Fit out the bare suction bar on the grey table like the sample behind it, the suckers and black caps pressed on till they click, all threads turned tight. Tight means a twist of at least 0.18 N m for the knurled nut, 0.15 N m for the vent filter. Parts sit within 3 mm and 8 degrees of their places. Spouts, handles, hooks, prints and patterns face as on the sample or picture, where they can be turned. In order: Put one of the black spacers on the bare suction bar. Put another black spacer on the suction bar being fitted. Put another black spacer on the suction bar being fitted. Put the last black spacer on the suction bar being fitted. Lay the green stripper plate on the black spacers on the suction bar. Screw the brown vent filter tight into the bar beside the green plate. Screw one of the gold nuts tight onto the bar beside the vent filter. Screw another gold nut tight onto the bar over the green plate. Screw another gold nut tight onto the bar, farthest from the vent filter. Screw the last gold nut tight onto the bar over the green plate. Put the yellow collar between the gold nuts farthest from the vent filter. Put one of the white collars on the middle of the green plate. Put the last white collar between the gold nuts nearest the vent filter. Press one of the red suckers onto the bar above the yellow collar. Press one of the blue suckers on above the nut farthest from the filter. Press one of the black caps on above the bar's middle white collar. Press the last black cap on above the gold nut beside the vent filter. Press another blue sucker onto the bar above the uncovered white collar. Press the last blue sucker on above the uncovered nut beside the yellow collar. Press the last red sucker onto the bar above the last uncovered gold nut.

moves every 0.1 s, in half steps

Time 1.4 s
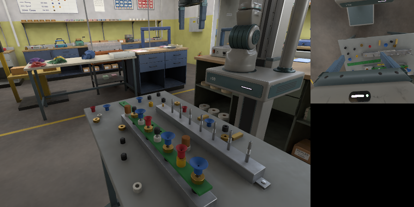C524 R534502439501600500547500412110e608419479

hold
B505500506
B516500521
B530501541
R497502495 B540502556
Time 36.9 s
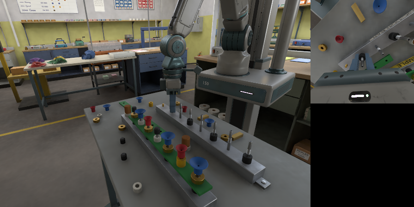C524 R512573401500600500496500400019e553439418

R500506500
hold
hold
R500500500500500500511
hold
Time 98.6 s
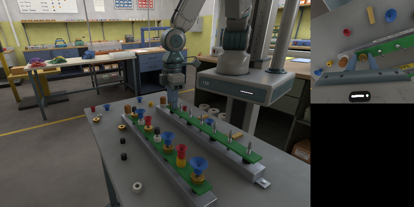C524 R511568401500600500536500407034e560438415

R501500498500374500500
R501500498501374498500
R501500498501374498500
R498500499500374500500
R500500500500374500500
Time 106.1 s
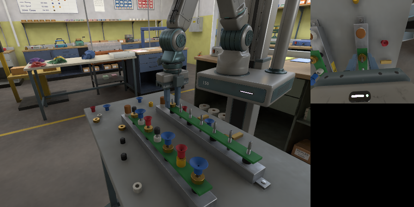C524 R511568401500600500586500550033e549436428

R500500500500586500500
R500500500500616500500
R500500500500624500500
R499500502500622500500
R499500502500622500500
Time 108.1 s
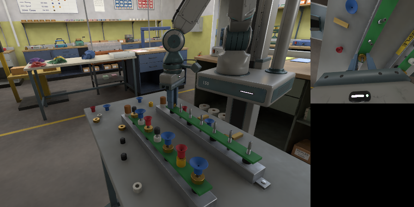C524 R512569400501600499446500416024e566441407

hold
R496500507502510501500
R496500507502518501500
R498500508502514501500
R498500508502506501500
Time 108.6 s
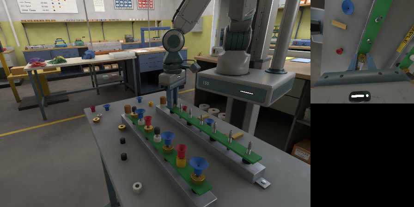C524 R512569400500600499440500420025e566441406

hold
hold
R499500506502510501490
R499500506502518501500
R499500506502516501500
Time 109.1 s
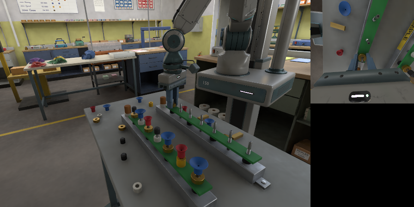C524 R512569400500600500434500425024e567442405

hold
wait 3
R500500500500500500500
hold
hold
hold
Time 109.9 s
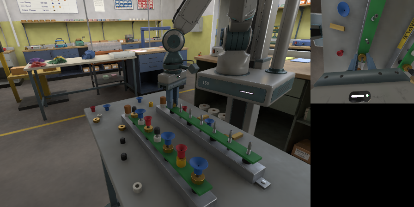C524 R512569400500600500433500426024e567442405

R499500502500500500510
hold
hold
hold
R502494501
R500480504
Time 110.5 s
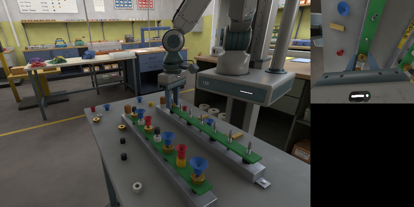C524 R512568400500600500433500426034e567442405

R492462503502496501500
R475446496502484501500
R450448483500464500504
R415468472498438499500
R389490463501418498500
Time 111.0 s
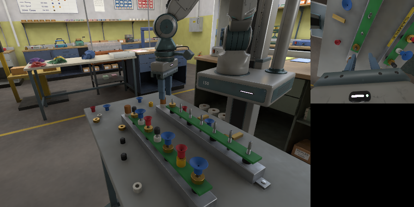C524 R502558398500600500452500412038e566439409

R375500458501406498500
R374502455500402500500e410554492
R375500458498404499500
R390508461498416499500
R418522471497438501500
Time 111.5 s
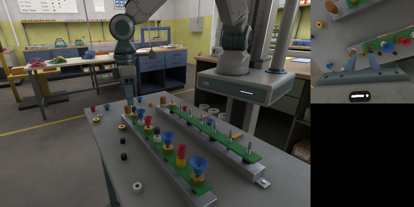C524 R471558388501600501531500405038e543453408

R451540482499462502500
R480560490499482502500
R495566497
R500552500
R500528500
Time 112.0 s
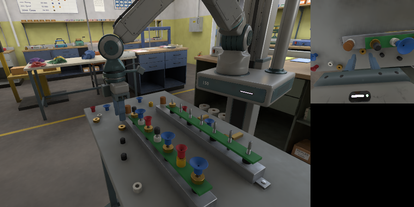C524 R464570386500600500548500412038e534463406

hold
hold
hold
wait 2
R500510500
R500520500
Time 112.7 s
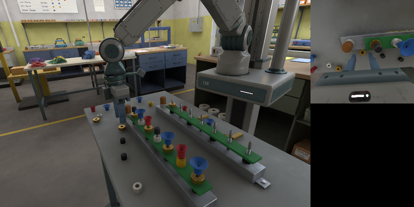C524 R465573385500600500547500412038e534464406

R501532498
R501536498
R500534500
R500528500
R500516500
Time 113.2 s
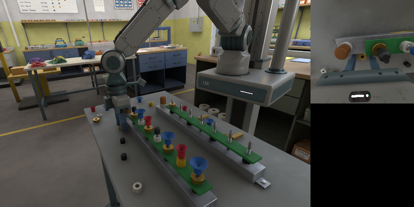C524 R465581385500600500547500412038e531468405

R500508500
hold
hold
R501500498500500500482
hold
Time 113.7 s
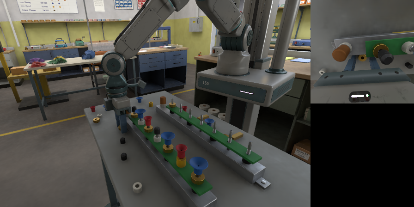C524 R464582385500600500547500412038e531469404

hold
hold
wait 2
R500486500
R500466500
R500430500e521464507
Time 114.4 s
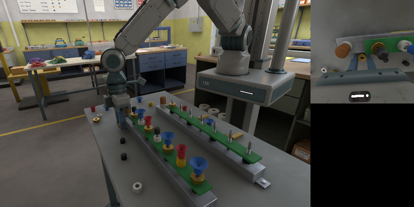C524 R465578385500600500547500412025e532467405

R504404500500494500500e530450511
R522390491500472500500
R545396483500446500500
R569426470500418500500
R585460465501398498500
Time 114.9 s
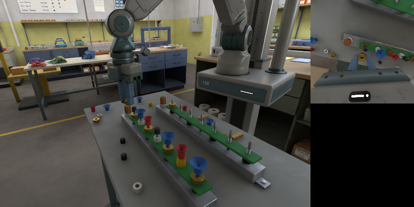C524 R475555381500600499580500440025e542451410

R594486461501388498500
R594494461500386500500
R596498462500386500500e535468516
R593498463500388500500e532474512
R594500461500388500500
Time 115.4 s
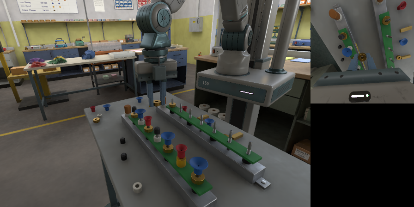C524 R497554372500600500597500526025e551442415

R594498461500386500500
R593498463498386499500
R593498463498388499500
R593500463500388500500
R593500463500388500500
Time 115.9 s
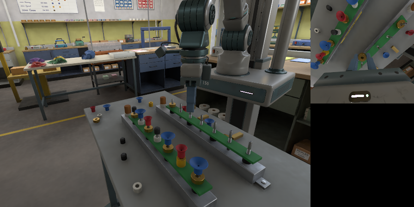C524 R520553362500600500531500595025e556438418

R591500464500394500500e515494497
R580498467498404499500e514496494
R557502477498434499500e507500495
R529506488500464500500
R508506497
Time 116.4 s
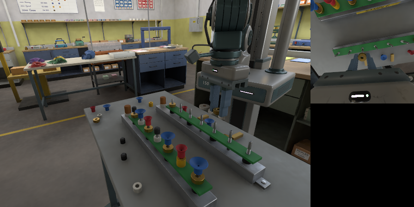C524 R537554355500600500463500593025e559437417

hold
hold
hold
hold
R497506501
R493514501
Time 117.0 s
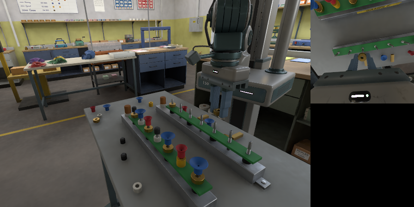C524 R537555355500600500462500592025e558437416

R493522501
R494524499502500501500
R498520499
R498518499
R499520502
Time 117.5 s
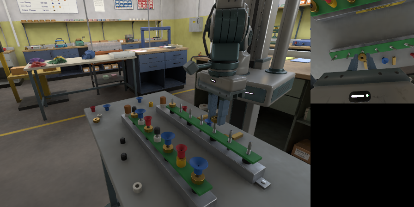C524 R536560355500600501462499592025e557440413

R499524502
R500528500
R500530500
R500526500
R500518500500508500500
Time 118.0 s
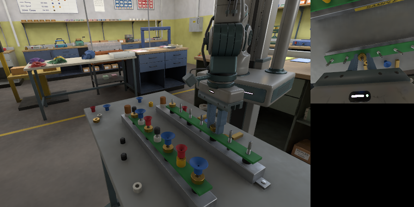C524 R536567355500600501462499592025e555443410

R500510500500548500500
R500504500500594500500
R500504500500622500500
R499504502500628500500
R499504502500628500500e547500475
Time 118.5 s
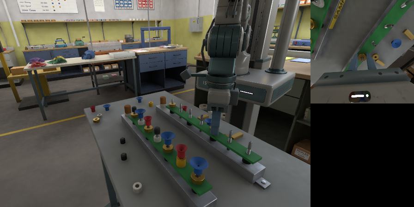C524 R536568355500600500546500589025e561443407

R499504502499628502500
R498504504501628503500
R498506504502628501500
R498506504500630500500
R497506505500630500500
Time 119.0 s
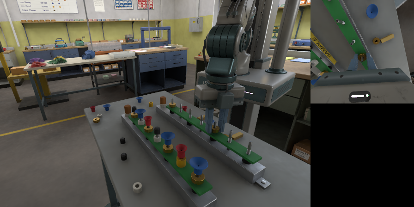C524 R536568355500600500600500498025e572444401

R497506505502628501500
R499506506502628501500
R499506506500628500500e548518473
R499506506500624500500
R499504506502596501500
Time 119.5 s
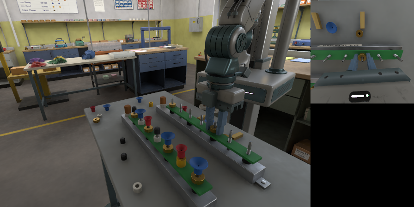C524 R536568355500600500546500411025e582447396

R499504506502566501500
R499504506502548501500
R499504506502544501500
R499504506502542501500
R499504506500548500500
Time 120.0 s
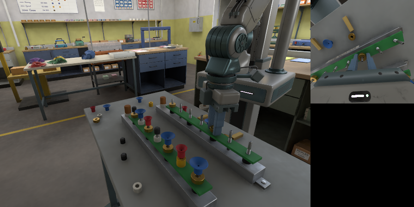C524 R536568355499600500506500400025e587449393

R499504506500576500500
R499506506500606500500
R499506506502624501500
R499506506502628501500e546534472
R499506506500630500500
